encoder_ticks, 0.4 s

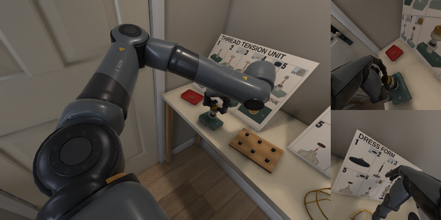R joints 95 67 -66 94 -108 95 -107, 592 -163 227, 0 0 -100, 88 -48 0, 96, tips 17 -13 122, 29 106 123, 6 107 125, -18 107 121. L joints 92 68 -91 115 82 -108 152, 544 259 80, 0 0 -100, -1 -100 0, 12, tips 18 -26 107, 26 -65 107, 6 -44 72, -13 -40 64. Torso joints 469. Camera 106 62 471, 49 55 -67, 75 -66 0
3129,2810,1298,3119,814,3133,834,96,17,-13,122,29,106,123,6,107,125,-18,107,121,3094,2827,1017,3357,2983,818,3774,12,18,-26,107,26,-65,107,6,-44,72,-13,-40,64,469

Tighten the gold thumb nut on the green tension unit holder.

3129,2809,1298,3119,814,3133,835,96,17,-13,122,29,106,124,6,107,125,-18,107,121,3094,2834,1019,3360,2981,823,3758,0,18,-32,106,26,-60,107,6,-44,67,-13,-40,60,469
